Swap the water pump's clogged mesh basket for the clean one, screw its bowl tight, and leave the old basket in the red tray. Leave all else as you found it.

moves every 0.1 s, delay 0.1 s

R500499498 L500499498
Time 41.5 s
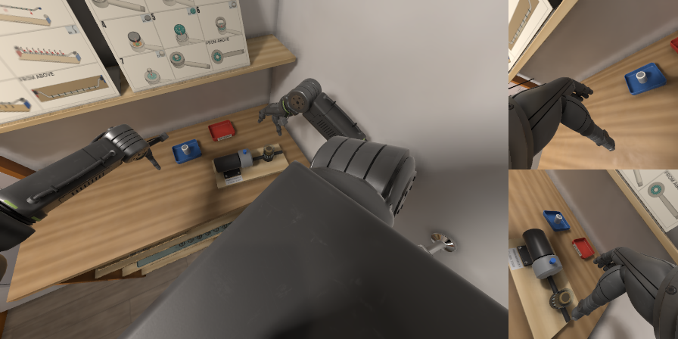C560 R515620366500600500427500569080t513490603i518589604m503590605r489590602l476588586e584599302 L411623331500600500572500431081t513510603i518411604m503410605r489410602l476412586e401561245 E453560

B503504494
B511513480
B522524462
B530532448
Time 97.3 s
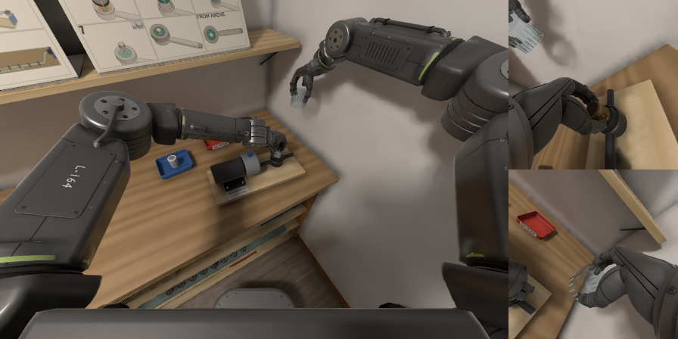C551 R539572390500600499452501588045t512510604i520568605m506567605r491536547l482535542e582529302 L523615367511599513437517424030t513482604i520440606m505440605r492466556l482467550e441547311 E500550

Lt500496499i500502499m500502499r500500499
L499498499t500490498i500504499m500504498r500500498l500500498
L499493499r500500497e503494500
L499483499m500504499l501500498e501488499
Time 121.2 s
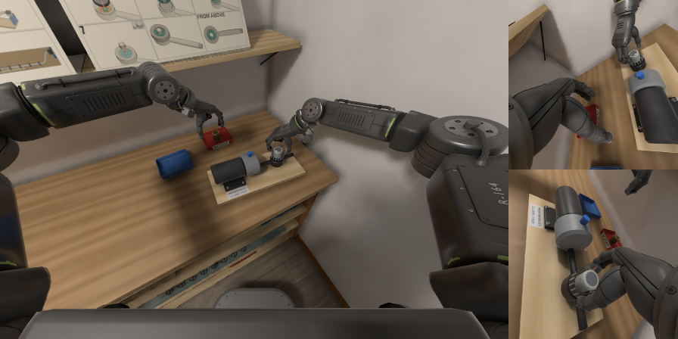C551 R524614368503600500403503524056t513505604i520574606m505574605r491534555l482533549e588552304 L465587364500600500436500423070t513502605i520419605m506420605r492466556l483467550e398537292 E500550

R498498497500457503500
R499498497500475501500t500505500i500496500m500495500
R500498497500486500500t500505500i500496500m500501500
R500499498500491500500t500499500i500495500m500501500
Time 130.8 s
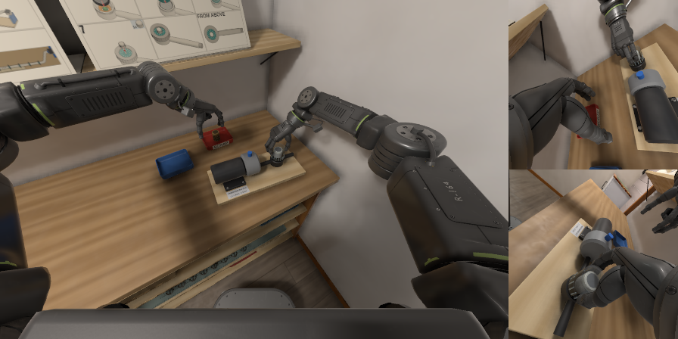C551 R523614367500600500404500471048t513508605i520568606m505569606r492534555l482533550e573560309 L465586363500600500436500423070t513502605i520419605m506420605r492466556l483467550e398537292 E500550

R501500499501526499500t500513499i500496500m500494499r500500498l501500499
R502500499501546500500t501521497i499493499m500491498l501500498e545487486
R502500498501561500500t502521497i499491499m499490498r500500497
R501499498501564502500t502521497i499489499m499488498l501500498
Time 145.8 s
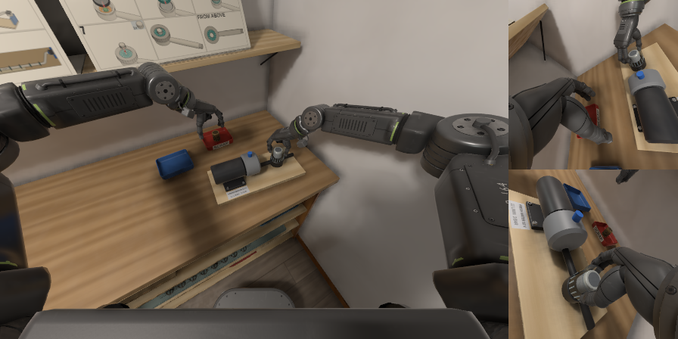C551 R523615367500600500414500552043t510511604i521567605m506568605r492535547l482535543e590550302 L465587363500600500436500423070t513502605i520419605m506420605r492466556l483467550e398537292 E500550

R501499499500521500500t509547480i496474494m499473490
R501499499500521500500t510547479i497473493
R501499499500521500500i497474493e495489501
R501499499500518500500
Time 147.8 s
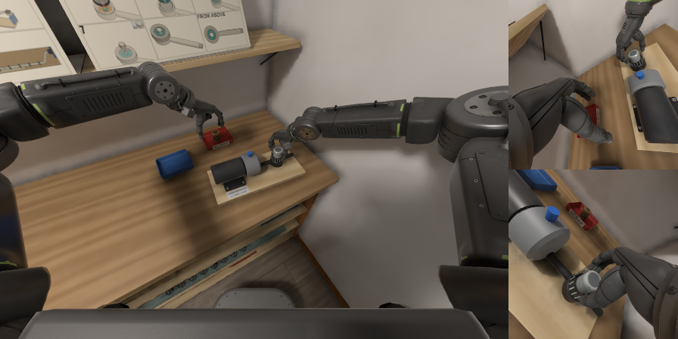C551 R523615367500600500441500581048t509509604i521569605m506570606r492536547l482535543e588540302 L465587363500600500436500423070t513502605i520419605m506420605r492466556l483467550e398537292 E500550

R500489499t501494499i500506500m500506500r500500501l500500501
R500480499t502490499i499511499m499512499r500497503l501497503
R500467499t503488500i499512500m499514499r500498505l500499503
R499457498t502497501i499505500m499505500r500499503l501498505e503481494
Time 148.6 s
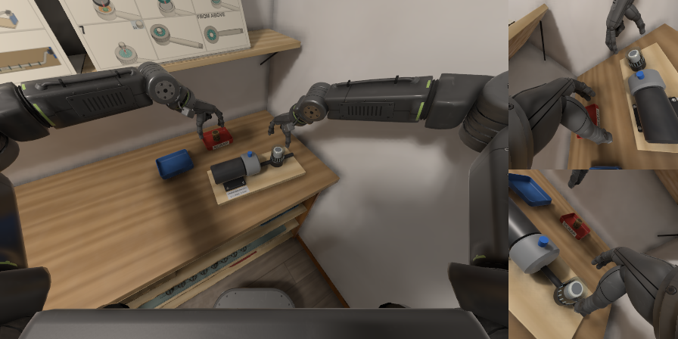C551 R522596366500600500443500582076t513497604i520586605m506586606r492534552l482533548e590531299 L465587364500600500436500423070t513502605i520419605m506420605r492466556l483467550e398537292 E500550

R476455475500517500500m500498500l501500501
R476460475500517500500m500498500e481466493
R480468479500514500500l500500501
R485477483499510500500r500500501
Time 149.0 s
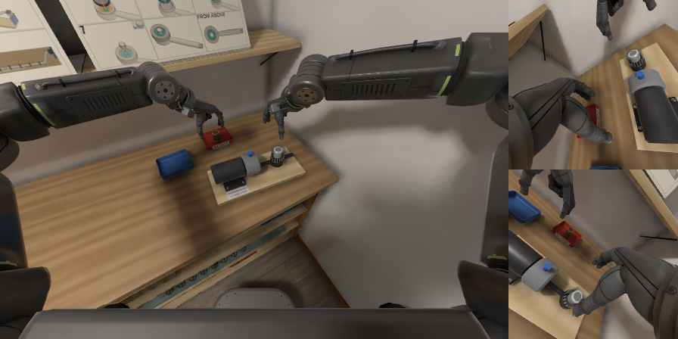C551 R515580359500600501459499591079t513493604i520585605m506586605r492534555l482532550e586519296 L465587364500600500436500423070t513502605i520419605m506420605r492466556l483467550e398537292 E500550

R492487490499506500500
R497494495
R500498498500501500500
hold
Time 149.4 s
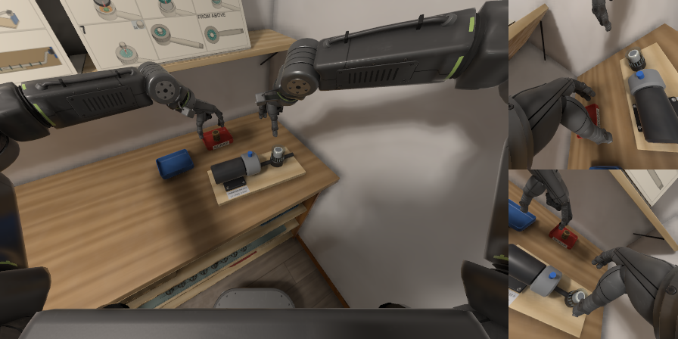C551 R511575355500600500467500595079t513493604i520585605m506585605r492534556l482532550e583514295 L465587364500600500436500423070t513502605i520419605m506420605r492466556l483467550e398537292 E500550

hold
hold
R500499499
hold
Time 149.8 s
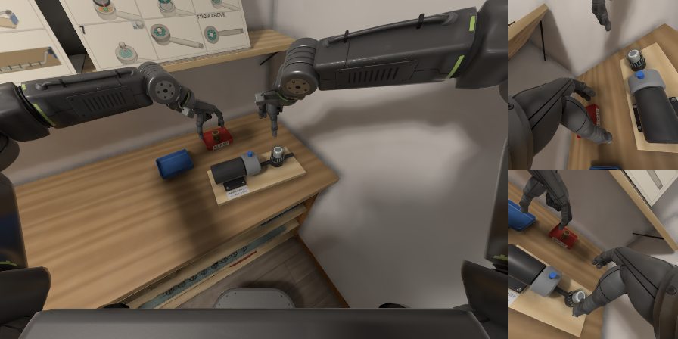C551 R511575355500600500468500595079t513493604i520585605m506585605r492534556l482532550e582513295 L465587364500600500436500423070t513502605i520419605m506420605r492466556l483467550e398537292 E500550

hold
hold
hold
hold
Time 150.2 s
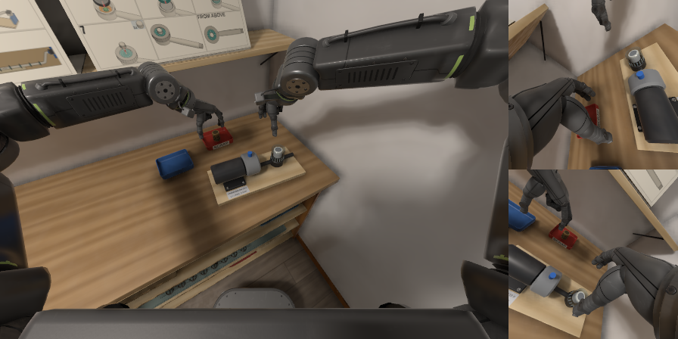C551 R510574355500600500468500595079t513493604i520585605m506585605r492534556l482532550e582513295 L465587364500600500436500423070t513502605i520419605m506420605r492466556l483467550e398537292 E500550

done
